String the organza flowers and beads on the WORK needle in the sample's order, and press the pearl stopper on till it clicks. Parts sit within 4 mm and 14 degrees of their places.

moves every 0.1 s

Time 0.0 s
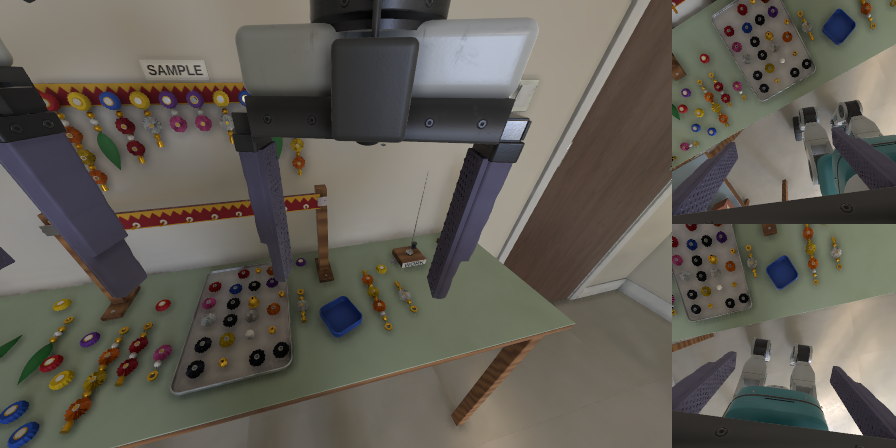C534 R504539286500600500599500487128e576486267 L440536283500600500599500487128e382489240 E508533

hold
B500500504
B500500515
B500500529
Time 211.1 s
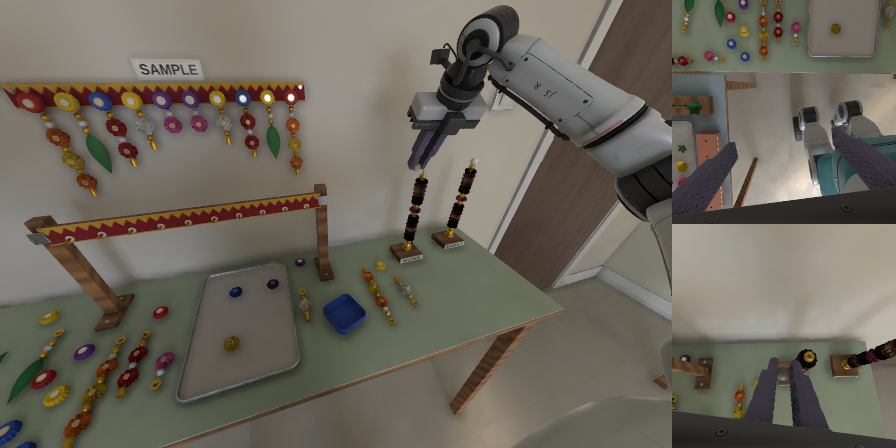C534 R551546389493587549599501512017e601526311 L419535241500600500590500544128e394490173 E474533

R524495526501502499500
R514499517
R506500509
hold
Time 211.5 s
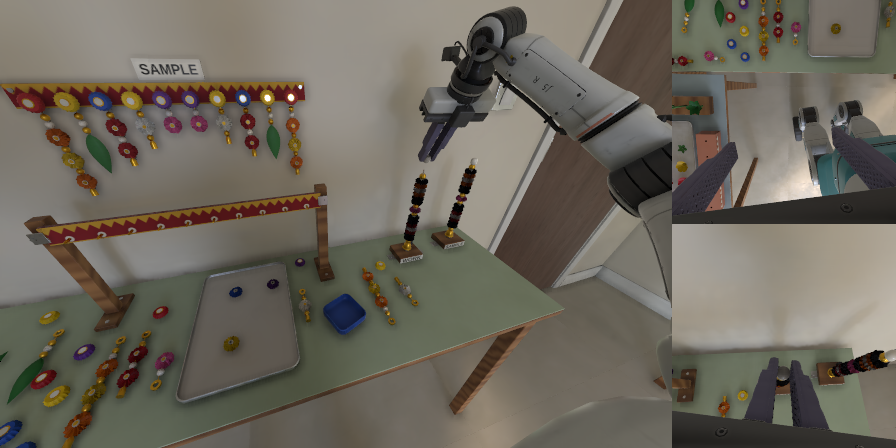C534 R558545398495587550599500510017e599525312 L419535241500600500590500544128e394490173 E474533

hold
hold
R500506500
R500511500
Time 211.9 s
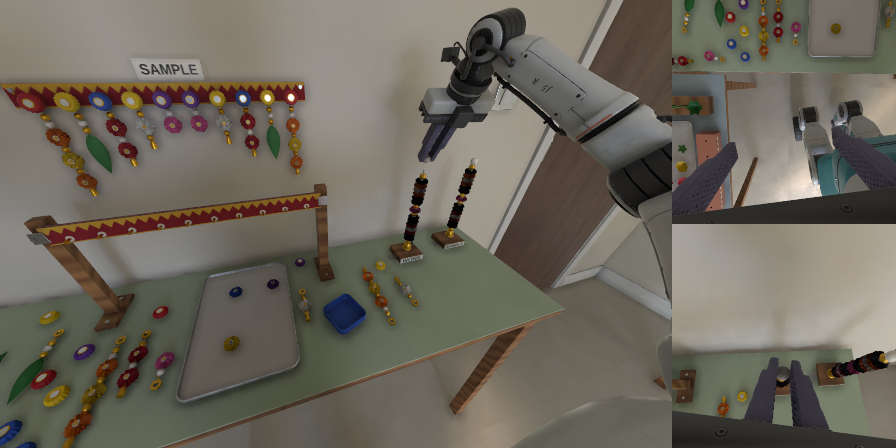C534 R558546398495587550599500510017e599525312 L419535241500600500590500544128e394490173 E474533

R500513500
R500512500
R499510500
R500509500
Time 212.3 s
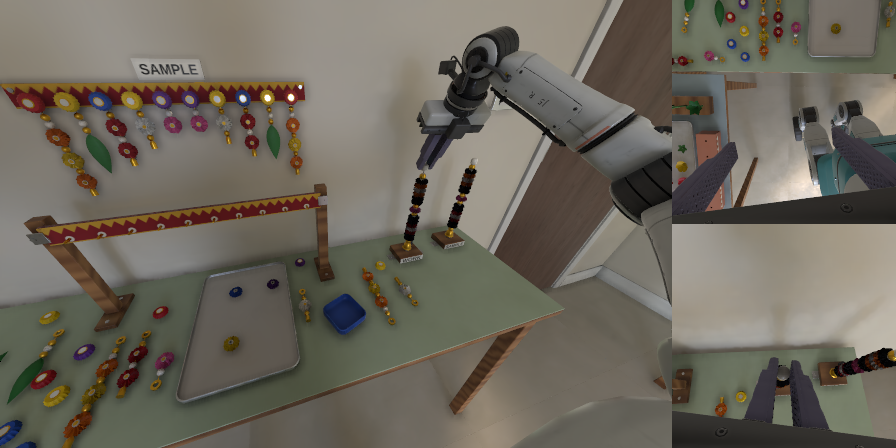C534 R558551398495587550599500510017e601528311 L419535241500600500590500544128e394490173 E474533

R500511500
R500512500
R500516500
R500519500
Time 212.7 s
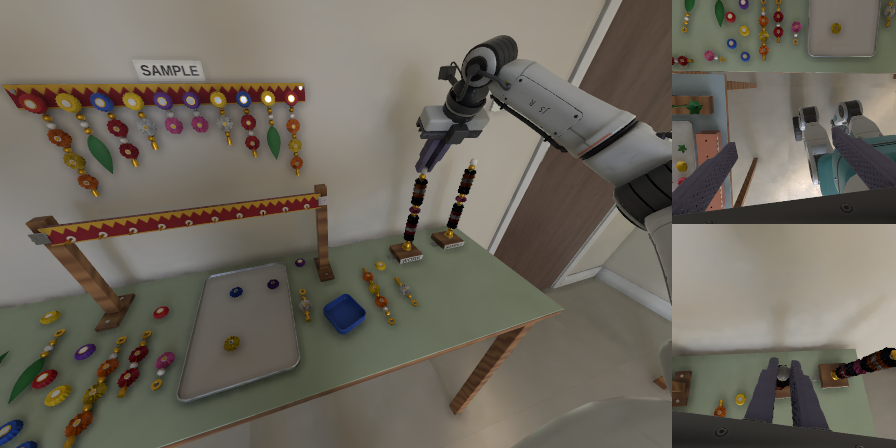C533 R558552398495585552599500510017e603529311 L419536241500600500590500544128e394490174 E474533

R501520500
hold
hold
R500512500
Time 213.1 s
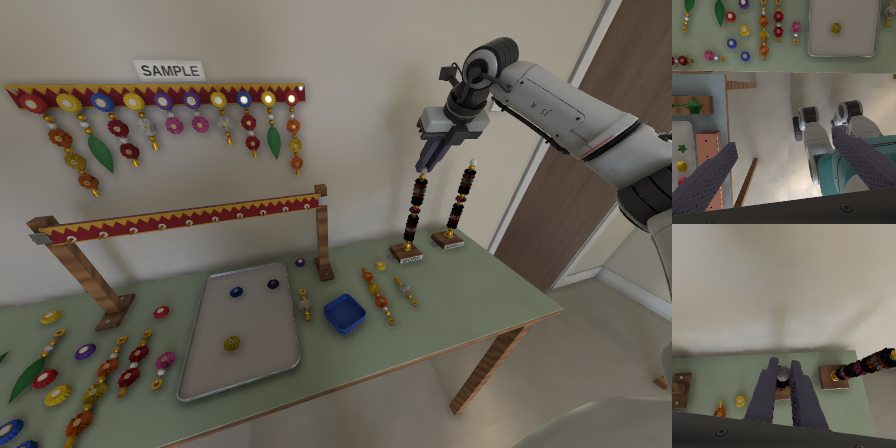C533 R558552399494584553599500510017e603529311 L419536241500600500590500544128e394490174 E474533

R500505500
R500501500e495494503
R500498500e498493500
R500497500e499496500
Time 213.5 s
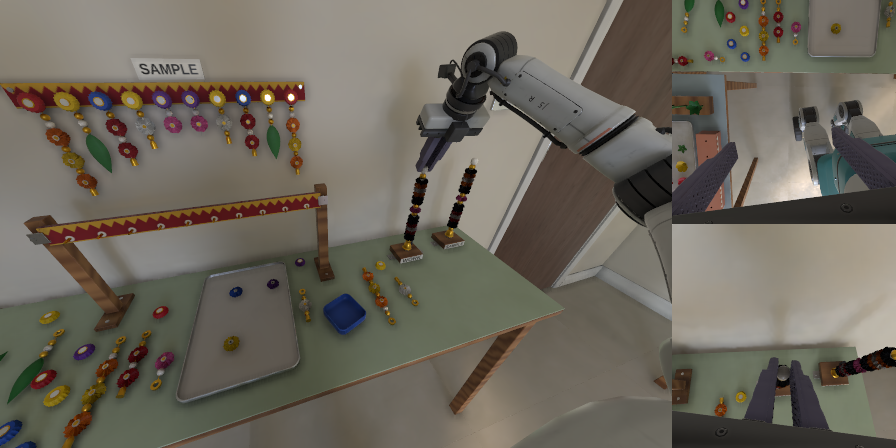C534 R558552398495587550599500510017e602527310 L419535241500600500590500544128e394490173 E474533

hold
hold
hold
R500497500500500500524
hold
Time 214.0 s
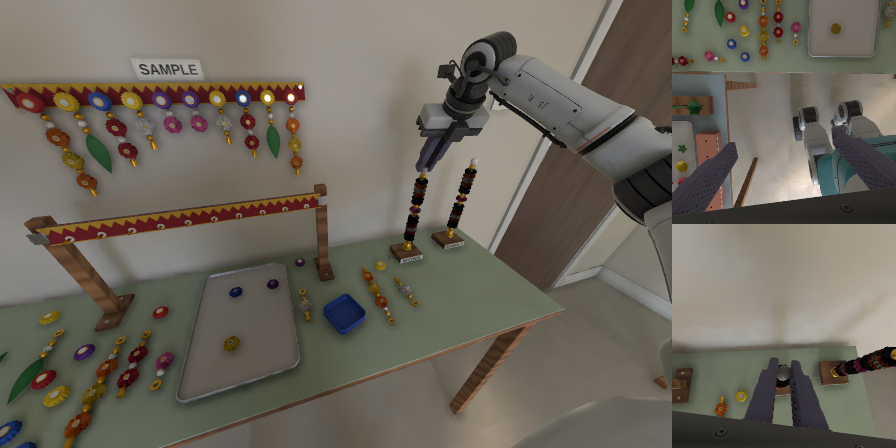C534 R558552398495587549599500510017e601527311 L419535241500600500590500544128e394490173 E474533

hold
hold
hold
hold
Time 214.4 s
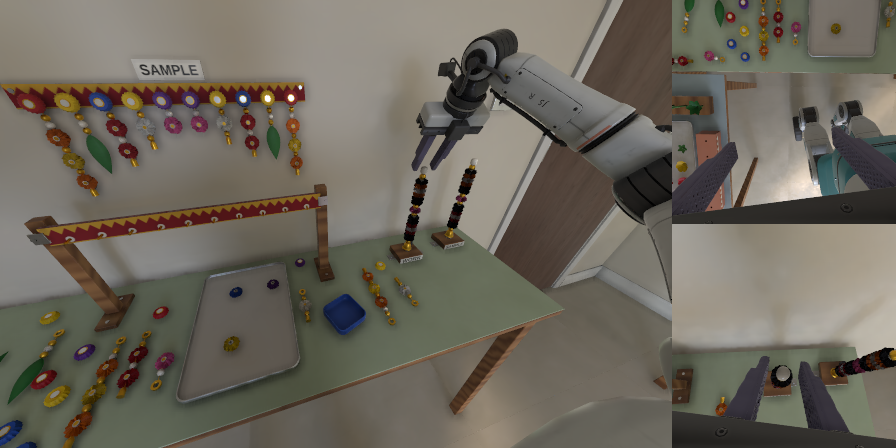C534 R558551398495587550599500510041e601527311 L419536241500600500590500544128e394490173 E474533

R501500497
R501498492
R502494483500500500540
R503490472500500500540
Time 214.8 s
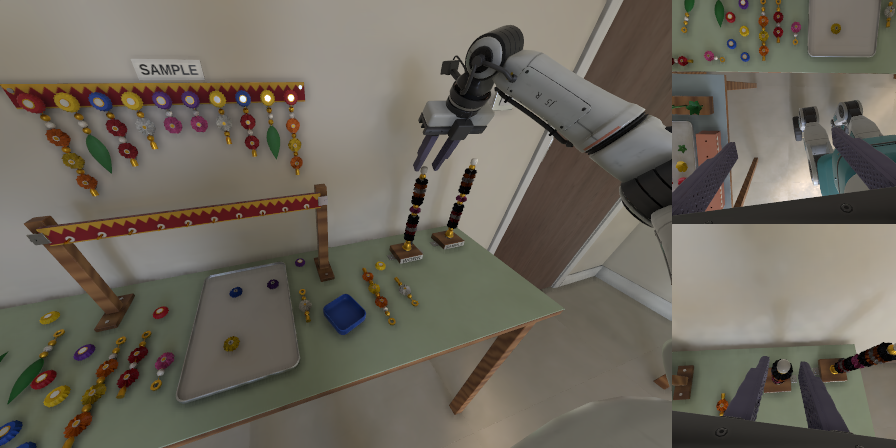C534 R559550394495587550599500510041e603527309 L419536241500600500590500544128e394490173 E474533

R504487463500500500540
R504485459500500500540
R504486460499500500540
R503486462499500500528
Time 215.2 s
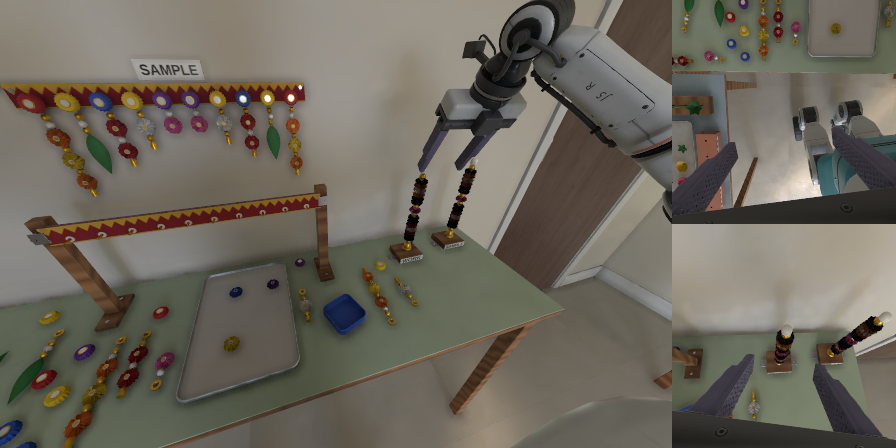C534 R560544379495586551599500510081e611528303 L419536241500600500590500544128e394490173 E474533

R503489468
R502493479
R501497489
R500499496
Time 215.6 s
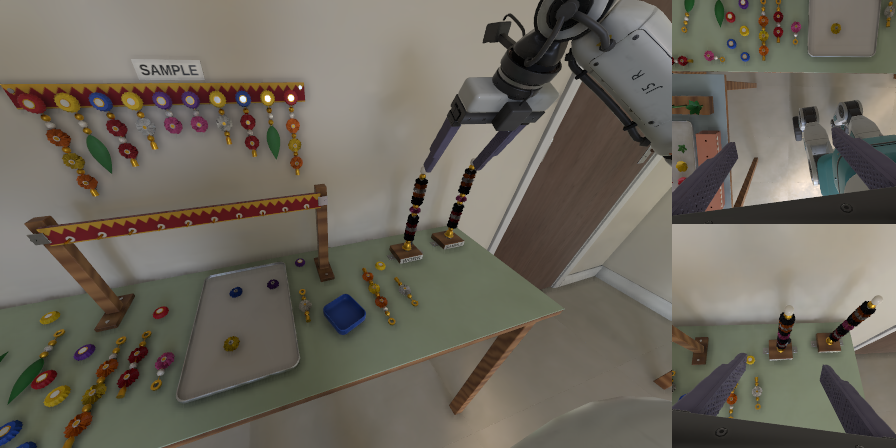C534 R562540367495586550599499510100e613529300 L419536241500600500590500544128e394490173 E474533

hold
hold
hold
hold
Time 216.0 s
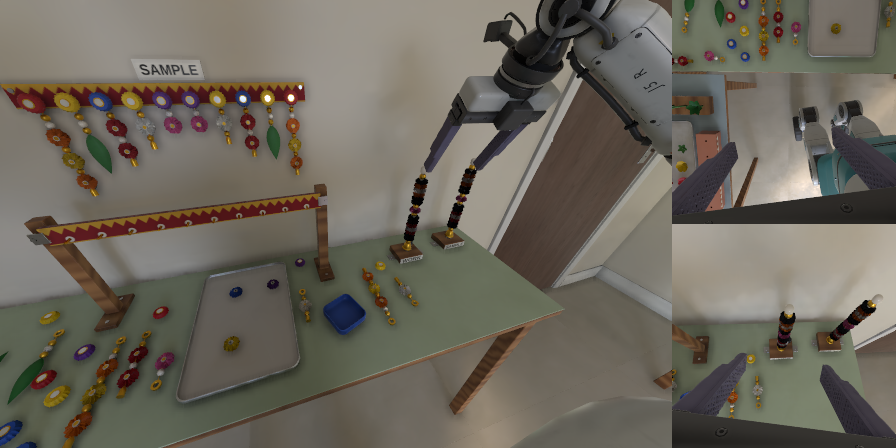C534 R561540367495587550599500510100e613529300 L419536241500600500590500544128e394490173 E474533

hold
hold
hold
hold
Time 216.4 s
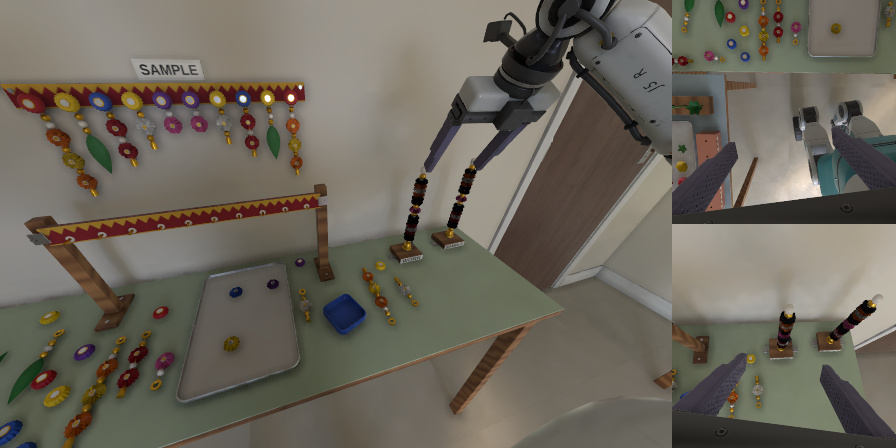C534 R561540367495587550599500510100e613529300 L419536241500600500590500544128e394490173 E474533

done
